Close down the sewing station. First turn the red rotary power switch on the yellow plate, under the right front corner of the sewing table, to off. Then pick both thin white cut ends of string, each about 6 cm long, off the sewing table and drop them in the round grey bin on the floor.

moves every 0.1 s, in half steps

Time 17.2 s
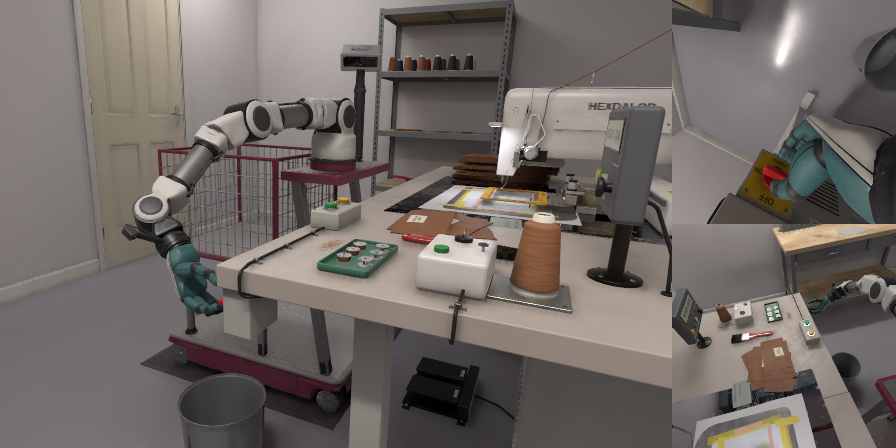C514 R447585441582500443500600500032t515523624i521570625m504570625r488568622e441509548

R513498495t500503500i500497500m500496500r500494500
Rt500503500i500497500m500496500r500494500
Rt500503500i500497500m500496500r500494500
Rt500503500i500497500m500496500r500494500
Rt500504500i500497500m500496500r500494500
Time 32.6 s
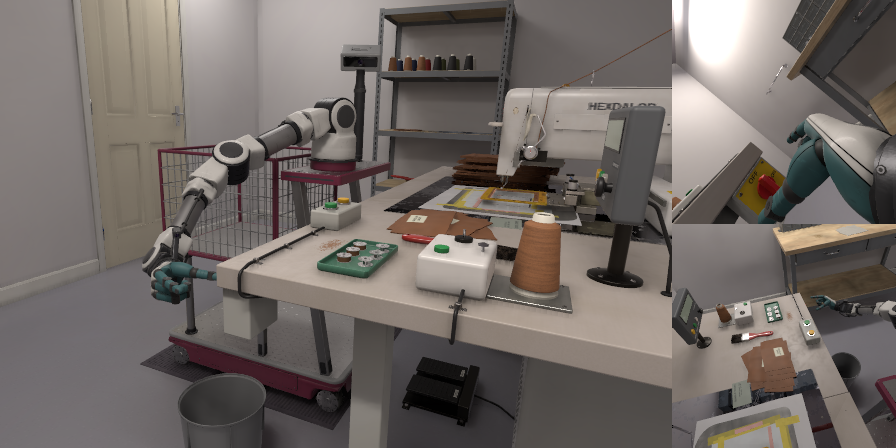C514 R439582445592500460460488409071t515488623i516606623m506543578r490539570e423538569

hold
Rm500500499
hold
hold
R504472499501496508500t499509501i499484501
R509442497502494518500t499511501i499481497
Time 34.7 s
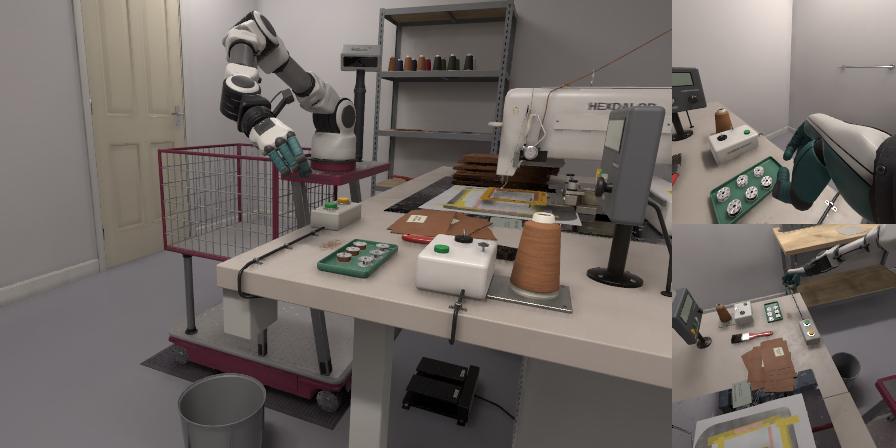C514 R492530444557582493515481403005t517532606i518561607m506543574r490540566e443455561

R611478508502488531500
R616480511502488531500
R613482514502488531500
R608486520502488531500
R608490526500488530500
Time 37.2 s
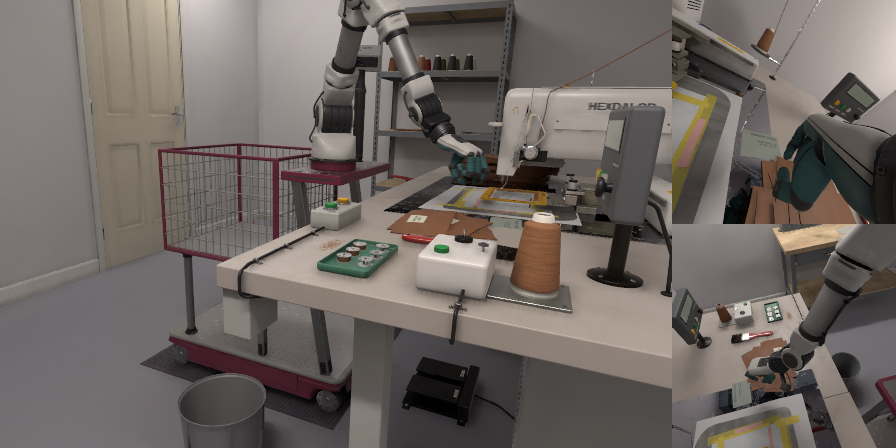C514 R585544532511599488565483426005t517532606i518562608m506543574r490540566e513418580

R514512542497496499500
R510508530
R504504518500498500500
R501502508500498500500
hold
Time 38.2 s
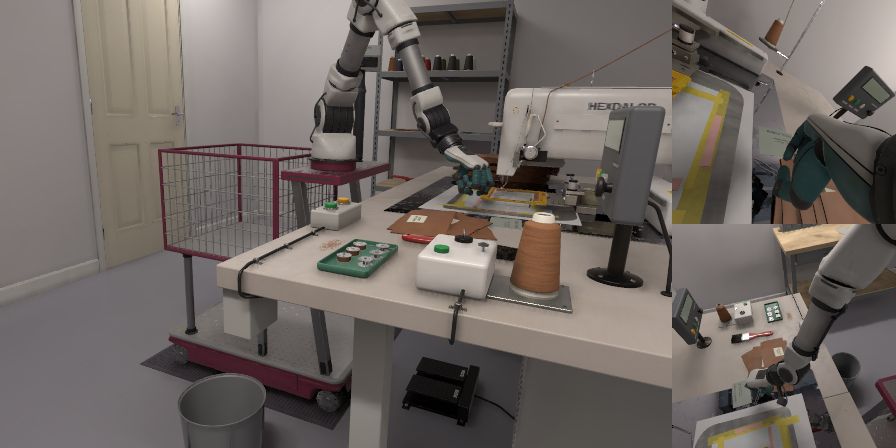C514 R590553535507599492564489424003t517534606i518560607m506543574r490540565e521422577

R521554487506506506500t500499500i500499500m500500501r500500501
R512544492504504505500t501501499i501497499m500500499r500500499
R505532496t501502499i501497499m500500497r500500497
R503526501500502500500t500500501i500500501m500500501r500500501
R501520502t500502500i500498500m499500500r500500501
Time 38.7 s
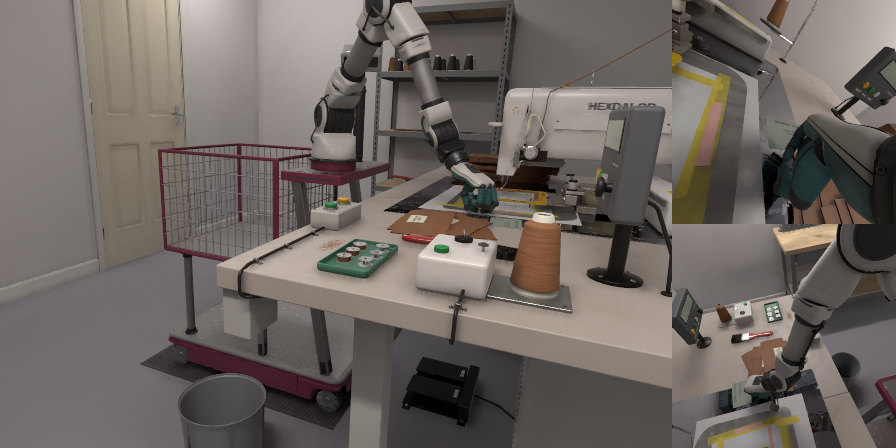C514 R593563533504600494562493422000t518536606i519558607m506543573r490540564e529430571

R499520503500500500500t500499501i500500501m500500502r500500502
R498514501t500502499i500497499m500500499r500500499
Rt500500501i500501501m500500502r500500501
Ri499502501
R499502503t499499502
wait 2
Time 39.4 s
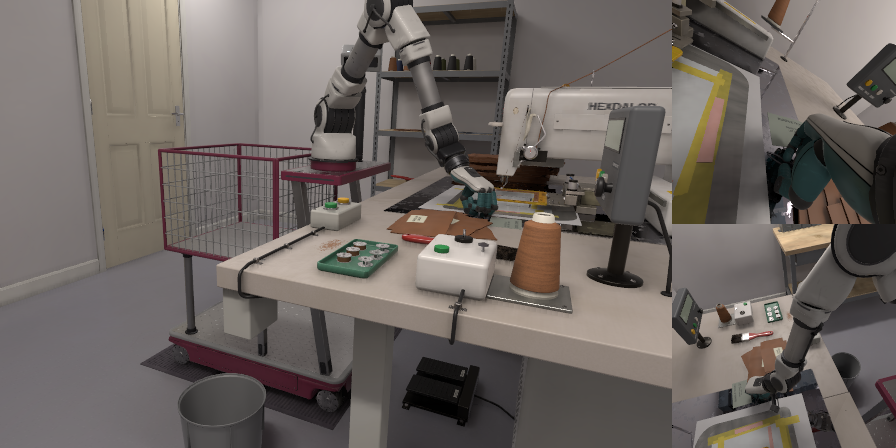C514 R593565533504600494562493422000t518537606i518558607m506543575r490540566e530431570

Rt499503501i500496501
Rt500504501
Ri500495500
Rt500503500i500495500
Rt500503500
Rt500503500i501496499
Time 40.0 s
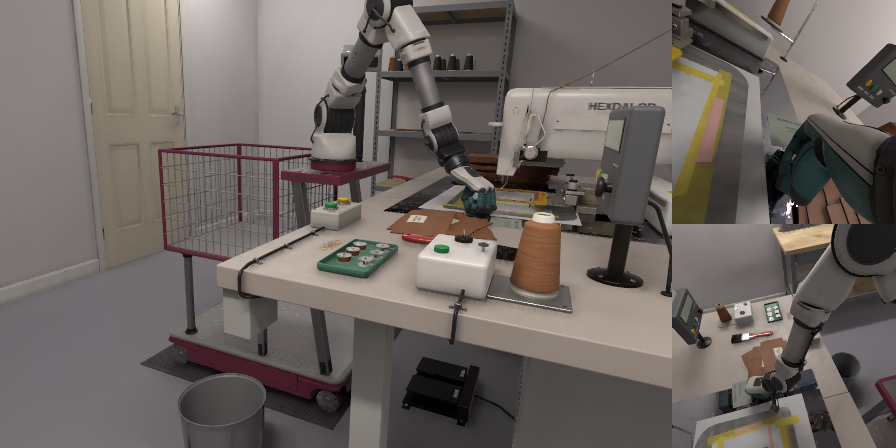C514 R593565533504600494562493422000t517541606i519552608m506543575r490540566e530431570

Rt500504500i500498500
Rt500504500i500499500
Rt500501499i500498499m500500499
Rt501502498i501496498m500500497r500500497
hold
Rm500500497r500500497
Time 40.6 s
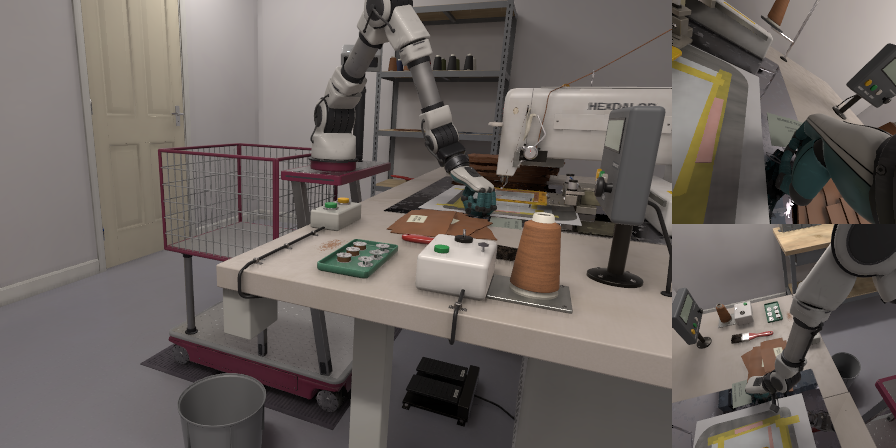C514 R593565533504600494562493422000t518541606i519552608m506543572r490540563e530431570

Rm500500497r500500497
Rm500500497
Rm500500497r500501498
Rm500501498
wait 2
R499500504e493500498
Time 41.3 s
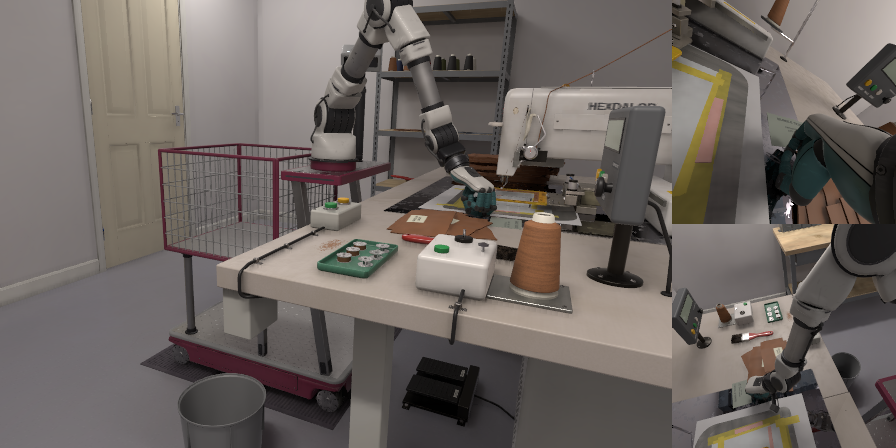C514 R593565533504600494562493422000t518541606i520552608m506544567r490541560e530431570

R499496504
R499490503
R499484503
R499480503
R499478503
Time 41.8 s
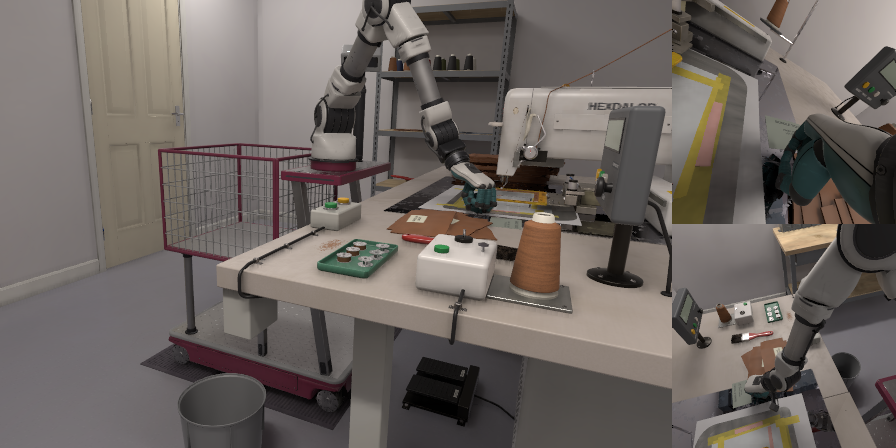C514 R593562533504600494562493422000t518541607i520551608m506544567r490541560e528429571

R499476503
R499472503
R501470502
R499472503
R499482503
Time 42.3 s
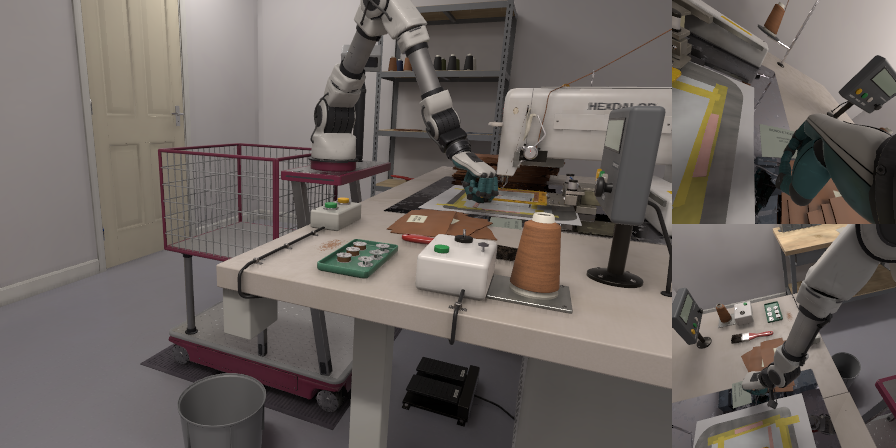C514 R593555533504600494562493422000t518541607i520551608m506544567r490541560e527424577

hold
hold
hold
R485494493500502500500
R466486482500504500500
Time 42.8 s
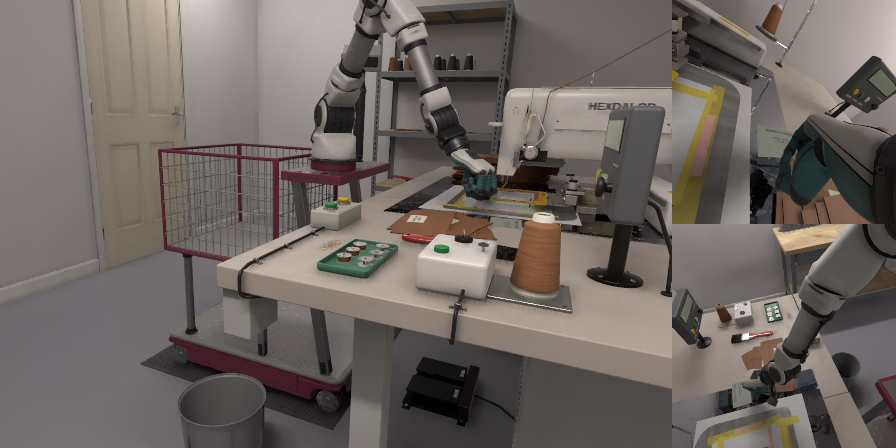C514 R591553532504600494561493421000t518541607i520551608m506544567r490541560e526423578

R442474467500508500500
R424466458500512500500
R416462453500512500500
R411462450500512500500
R412464452500512500500
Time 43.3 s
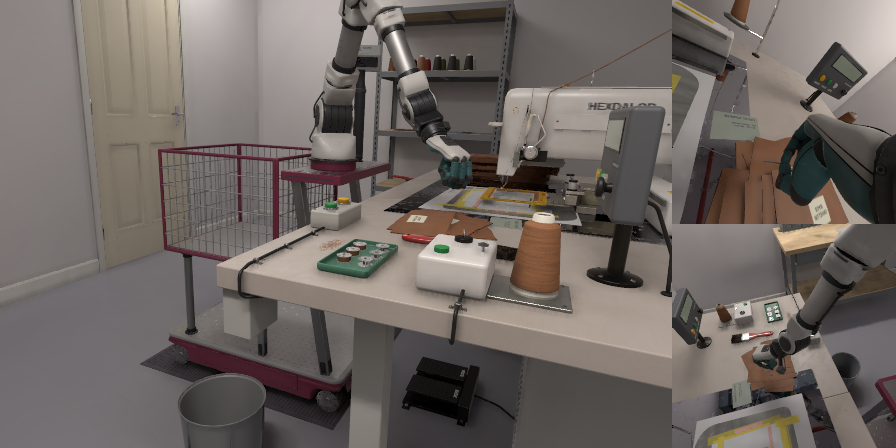C514 R571544520504600494553493416000t518541607i520551608m506544567r490541560e513417581

R408464453500514500500
R407468458500514500500
R403468459500514500500
R403472464500514500500
R402476466498514501500
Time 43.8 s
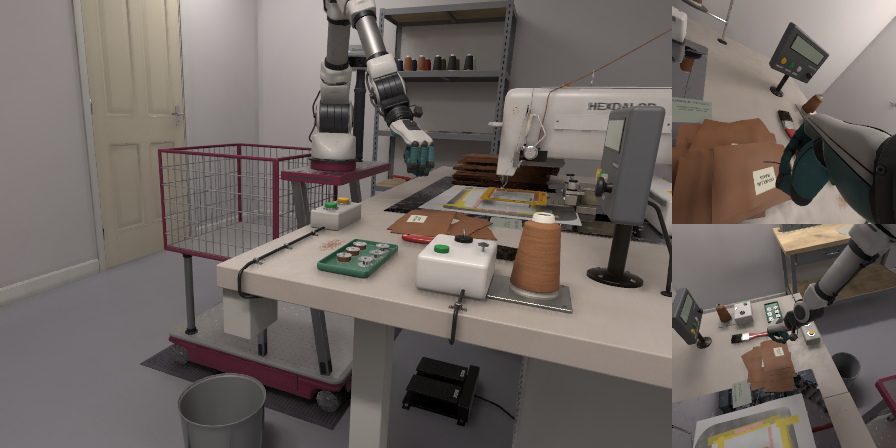C514 R546536508503600494542493409000t518541607i520551608m506544567r490541560e499413585

R402480472498512501500
R397482476500512500500
R394486479500514500500
R395490483500514500500
R392494488500514500500
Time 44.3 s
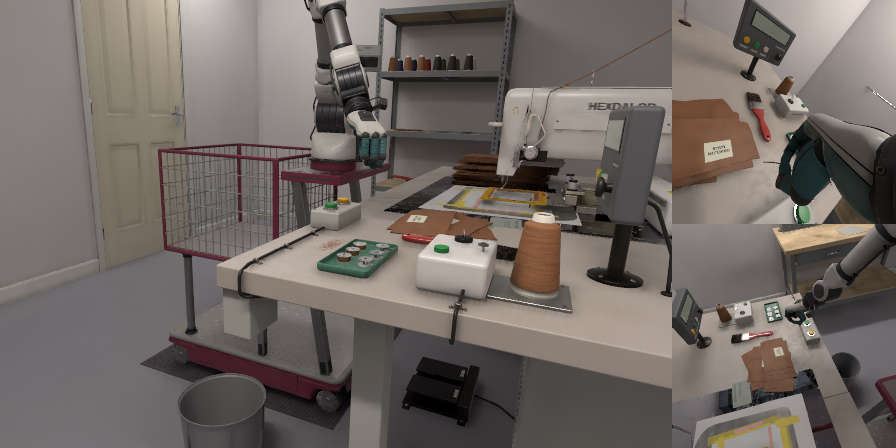C514 R518532502503600493531493405000t518541607i520551608m506544567r490541560e484411588

R392498493500514500500
R390502500500514500500
R396506504500512500500
R393510507498512501500
R395516509498512501500
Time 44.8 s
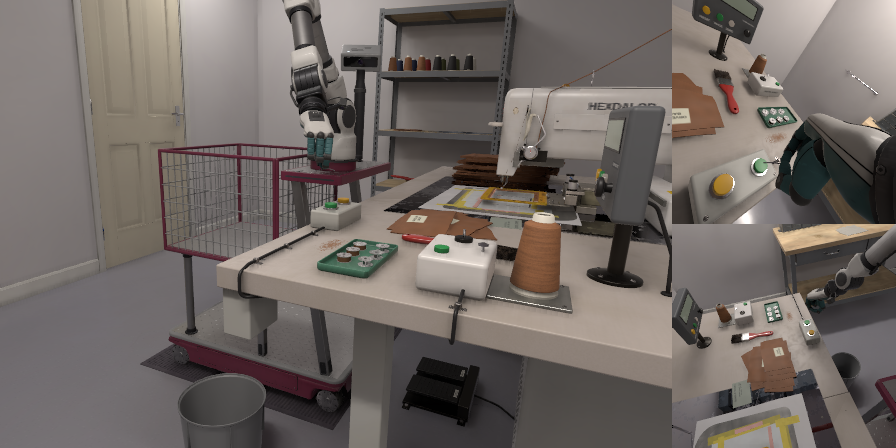C514 R490534501502600493519493402000t518541607i520551608m506544567r490541560e468412592

R396524512500514500500e438516511
R396532512501516502500e437520507
R401544513501516502500e441526499
R410552514500514500500e445530494
R412564515500516500500
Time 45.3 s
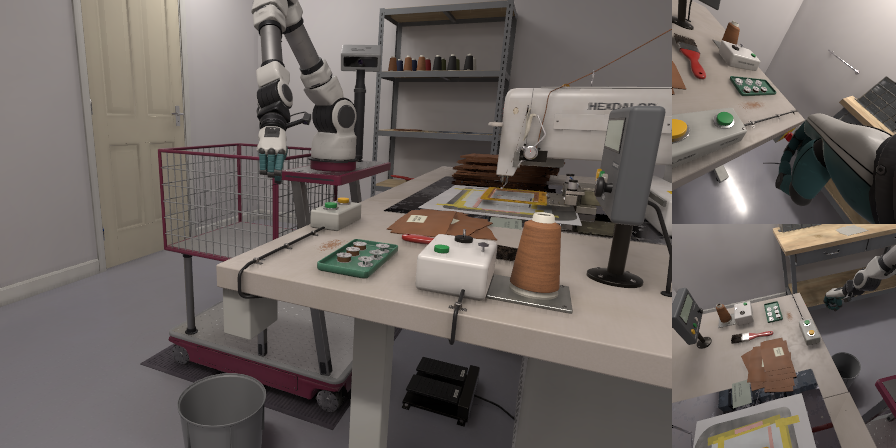C514 R464545504501600493506493400000t518541607i520551608m506544567r490541560e451419593

R420570515500516500500
R429580514500516500500
R438584515498516501500
R446592514498514501500
R453596516500514500500
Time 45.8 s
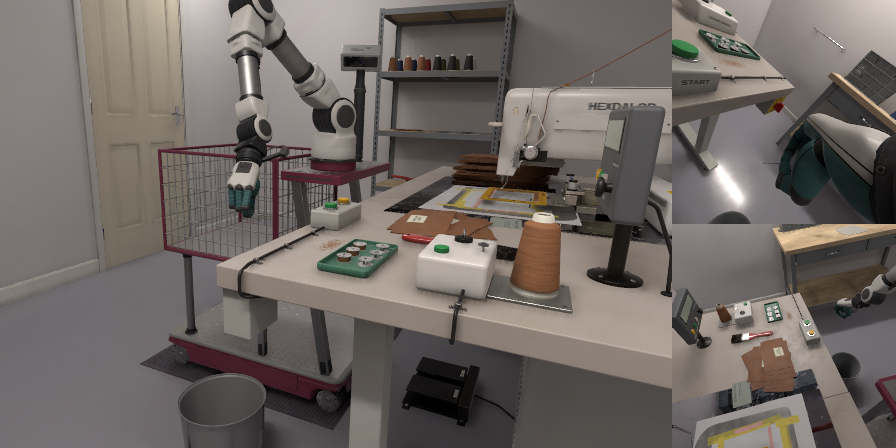C514 R447567507500600493492493401000t518541607i520551608m506544567r490541560e436433585

R461600516500514500500
R468602513498514501500e457580462
R472604512499514503500e460586463
R477606514501514502500
R479602513500514500500
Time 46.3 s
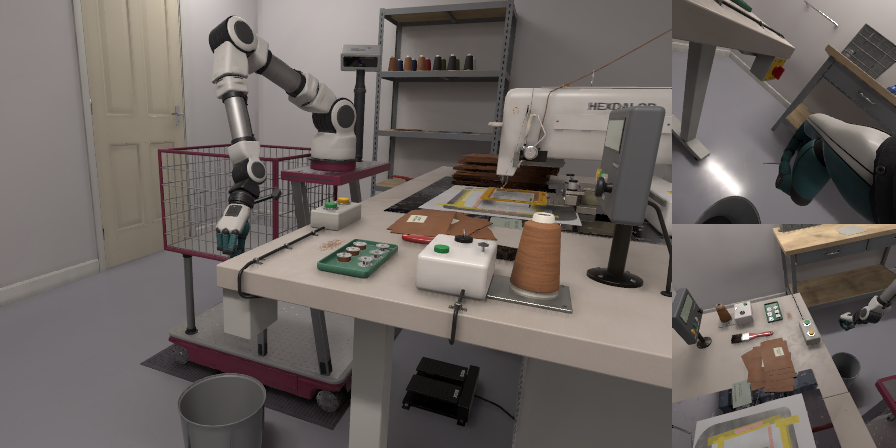C514 R440594510499600493479493402000t518541607i520551608m506544567r490541560e425455575

R479606513500514500500
R479604512498514501500e471598478
R479606513498512501500e471600484
R477606514500512500500e476600487
R479604512500514500500e485598488
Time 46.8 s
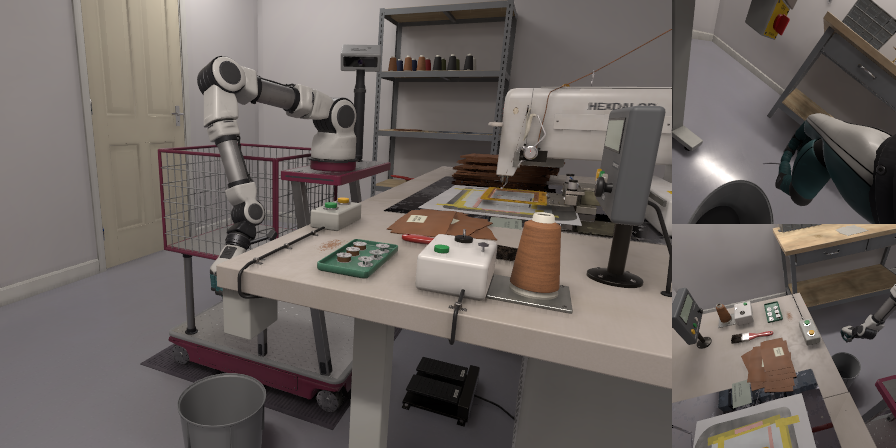C514 R434622513498600494468494406000t518541607i520551608m506544567r490541560e418482570

R479604512500514500500e489600491
R479604513498514501500e492598494
R479604513498514501500e495600498
R481602513500512500500e499598503
R479604512501512502500e504598505
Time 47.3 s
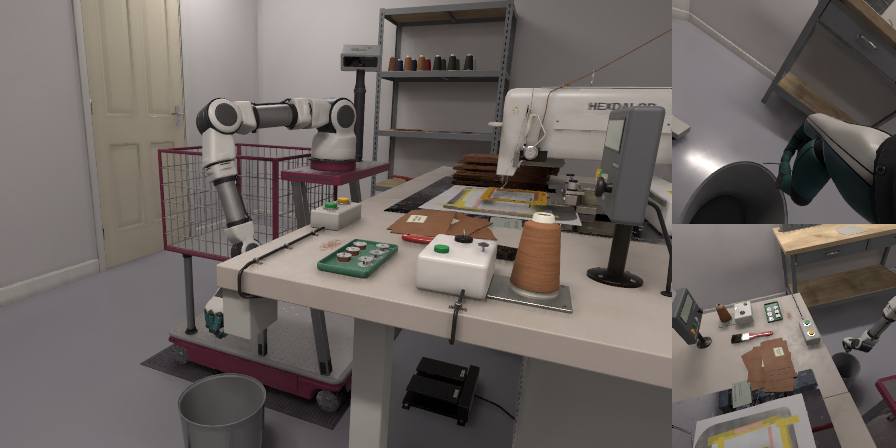C514 R428650516498600494457494410000t518541607i520551608m506544567r490541560e416509569

R479602512499514503500
R480592511498512501500
R484578510498510501500
R488560508500508500500
R493540504e505538509
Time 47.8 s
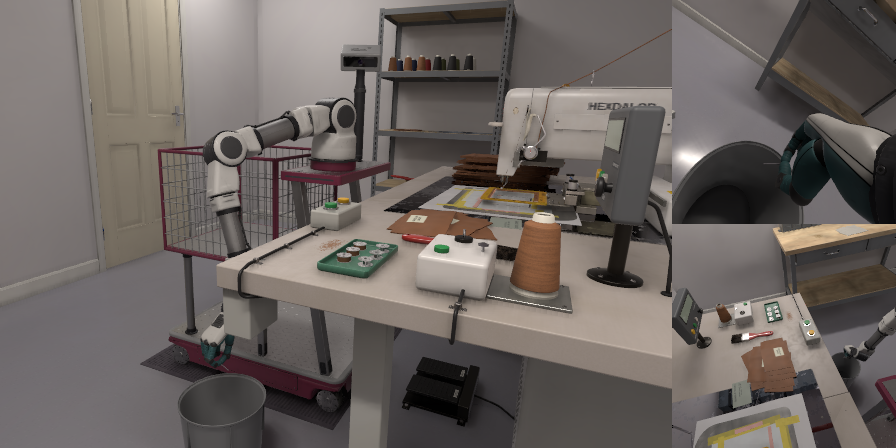C514 R424671518497600494449494414000t518541607i520551608m506544567r490541560e419531570

R494520502498502501500e501520508
R499508503e499506503
Re499498498
hold
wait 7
Ri500498498
